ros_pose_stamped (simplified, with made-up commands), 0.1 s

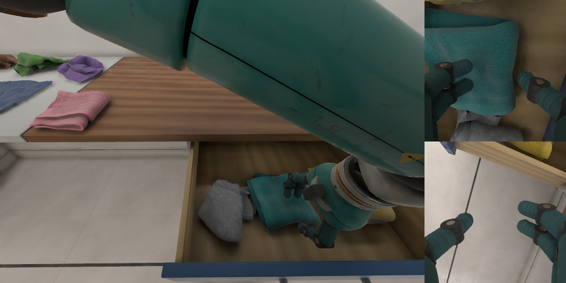R 305 -498 854, 13 24 -96, 91 35 21, 48, tips 0 -33 146, 12 32 147, -12 32 147. L 309 -178 720, 17 0 -98, -98 0 -17, 48, tips 0 33 145, 12 -32 146, -12 -32 146. Base. Head 0 45. Camera 189 0 1036, 71 0 -71, 0 -100 0
right_pose: {position: {x: 0.3047, y: -0.4975, z: 0.8538}, orientation: {x: -0.552, y: -0.823, z: -0.136, w: 0.011}}
right_gripper: {position: 0.0480}
right_thumb: {thumb_x: 0.0000, thumb_y: -0.0330, thumb_z: 0.1455}
right_index: {index_x: 0.0115, index_y: 0.0322, index_z: 0.1467}
right_middle: {middle_x: -0.0115, middle_y: 0.0321, middle_z: 0.1469}
left_pose: {position: {x: 0.3088, y: -0.1777, z: 0.7198}, orientation: {x: -0.706, y: 0.703, z: -0.060, w: 0.063}}
left_gripper: {position: 0.0479}
left_thumb: {thumb_x: 0.0000, thumb_y: 0.0331, thumb_z: 0.1453}
left_index: {index_x: 0.0115, index_y: -0.0319, index_z: 0.1463}
left_middle: {middle_x: -0.0115, middle_y: -0.0320, middle_z: 0.1463}
base: {forward: 0.0000, left: 0.0000, turn_left: 0.000}
head: {pan: 0.001, tilt: 0.785}

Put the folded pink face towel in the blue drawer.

right_thumb: {thumb_x: 0.0000, thumb_y: -0.0327, thumb_z: 0.1455}
right_index: {index_x: 0.0115, index_y: 0.0325, index_z: 0.1470}
right_middle: {middle_x: -0.0115, middle_y: 0.0318, middle_z: 0.1469}
left_pose: {position: {x: 0.3096, y: -0.1763, z: 0.7422}, orientation: {x: -0.711, y: 0.698, z: -0.057, w: 0.060}}
left_thumb: {thumb_x: 0.0000, thumb_y: 0.0328, thumb_z: 0.1453}
left_index: {index_x: 0.0115, index_y: -0.0316, index_z: 0.1462}
left_middle: {middle_x: -0.0115, middle_y: -0.0325, middle_z: 0.1465}
base: {forward: -0.0002, left: 0.0000, turn_left: 0.000}
